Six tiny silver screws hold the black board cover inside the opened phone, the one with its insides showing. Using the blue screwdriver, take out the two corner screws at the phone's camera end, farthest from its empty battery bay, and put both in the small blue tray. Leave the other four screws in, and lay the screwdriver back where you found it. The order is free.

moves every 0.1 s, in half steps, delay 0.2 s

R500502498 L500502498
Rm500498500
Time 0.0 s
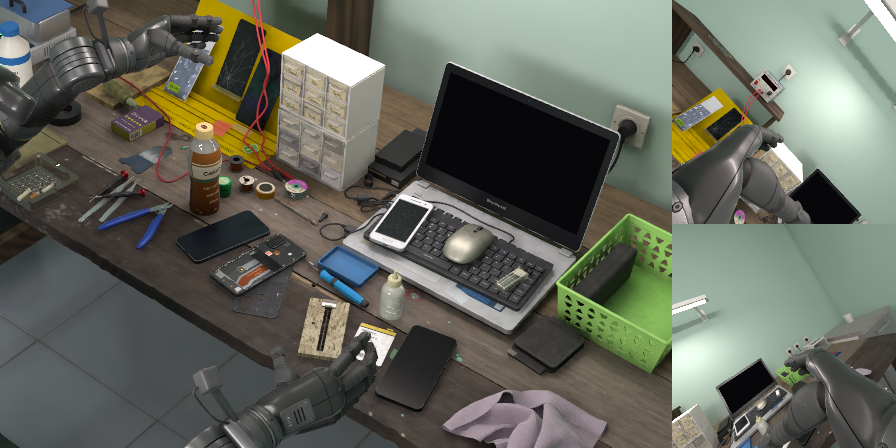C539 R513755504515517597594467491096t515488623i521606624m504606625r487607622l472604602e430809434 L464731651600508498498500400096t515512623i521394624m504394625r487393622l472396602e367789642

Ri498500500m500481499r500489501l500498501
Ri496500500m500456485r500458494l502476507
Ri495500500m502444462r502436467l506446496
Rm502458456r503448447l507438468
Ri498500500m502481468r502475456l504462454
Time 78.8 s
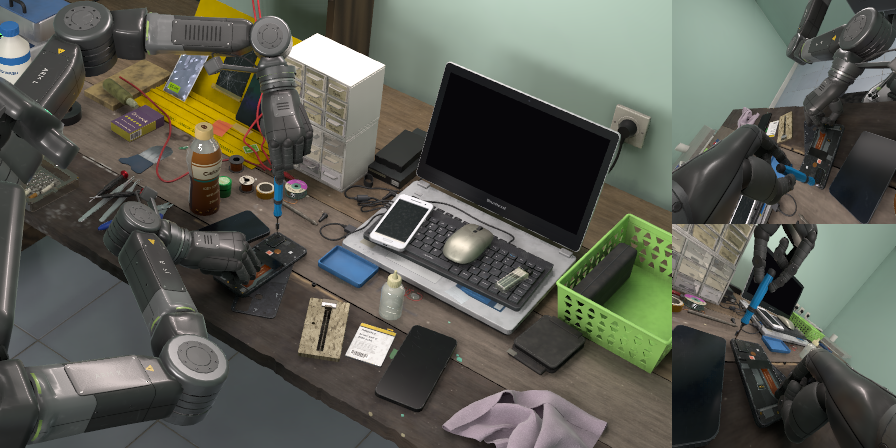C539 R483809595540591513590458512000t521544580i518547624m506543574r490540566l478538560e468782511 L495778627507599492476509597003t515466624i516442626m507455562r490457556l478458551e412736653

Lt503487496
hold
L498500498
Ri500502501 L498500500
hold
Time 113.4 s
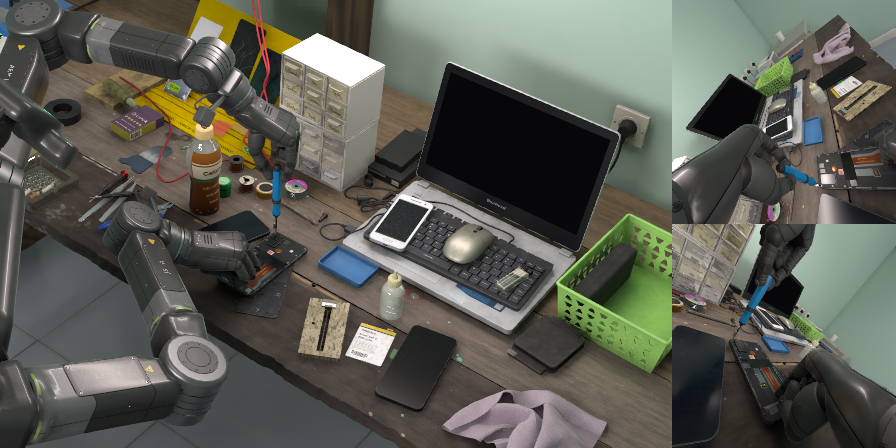C539 R483809595540591513590458512000t521544580i517547624m506543574r490540566l478538560e468782511 L494778627510599503401509510003t516467624i516442625m507455562r490457556l478458551e393738658

L500504496500402502500
L502504496500396502500e594430448
L502504498502394502500
Ri500501500 L500504498502392502500
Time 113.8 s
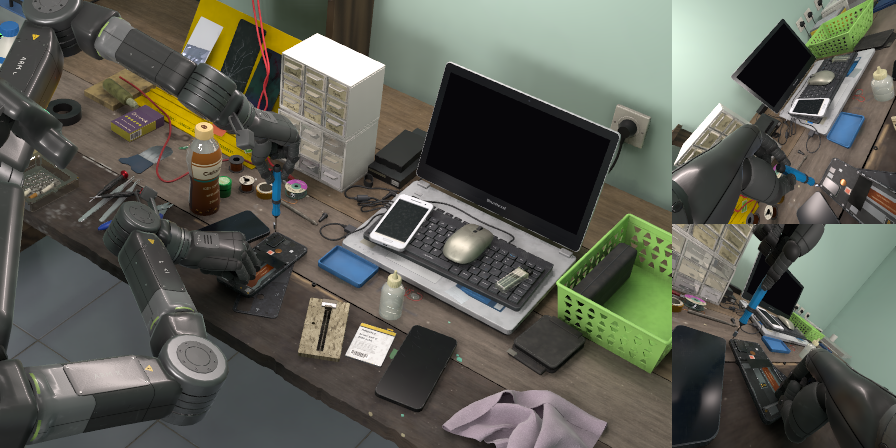C539 R483809595540591513590458512000t521544580i517547624m506543574r490540566l478538560e468782511 L494778627506600508416509447003t516467624i516442625m507455562r490457556l478458551e404726653

L500504498502394502500e597472431
L500504498502392502500
L500502496500404502500
Ri499503501 L498496496500440502500
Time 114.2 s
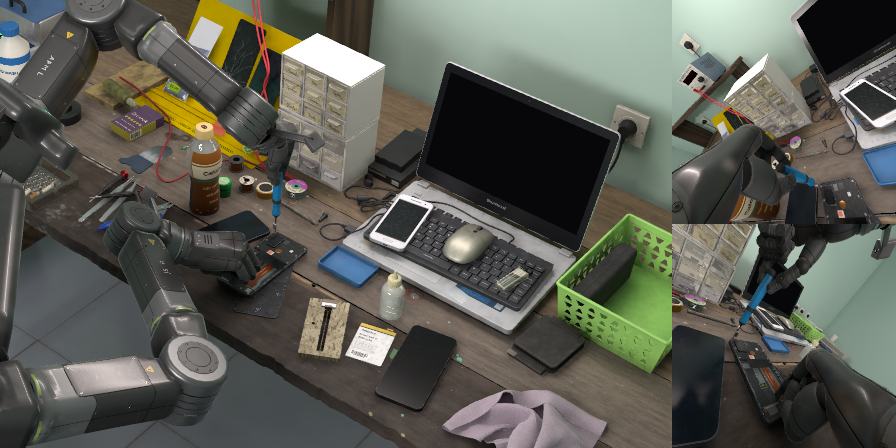C539 R483809595540591513590458512000t521544580i518546624m506543574r490540566l478538560e468782511 L495778627499600510477509403003t516467624i516442625m507455562r490457556l478458551e424716639

L496492496500488502500
L496492496500544502500
Ri499503501 L496496496500584500500e440502547
Ri500502501 L494500498500602500500
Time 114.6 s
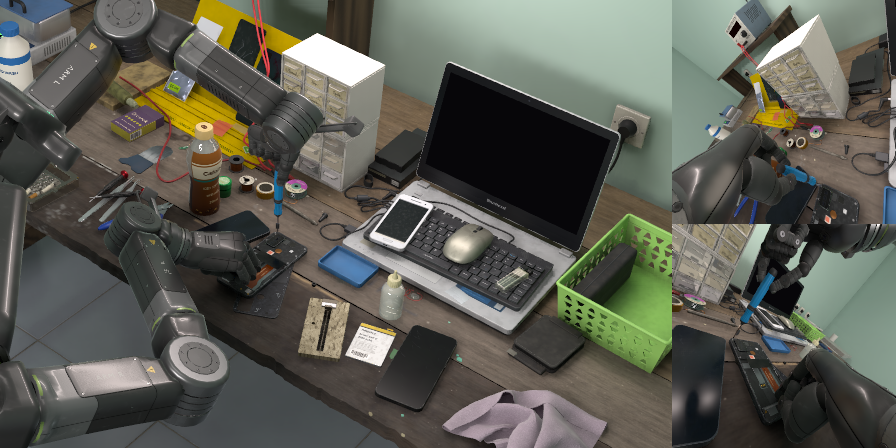C539 R483809595540591513590459512000t521544580i517547624m506543574r490540566l478538560e468782511 L495778627494599508520509402003t516467624i516442625m507455562r490457556l478458551e434715632

Ri500501500 L496500498500606500500
Ri500499500 L496500498500608500500
L496500498500606500500
Ri500499500 L496502498500604498500
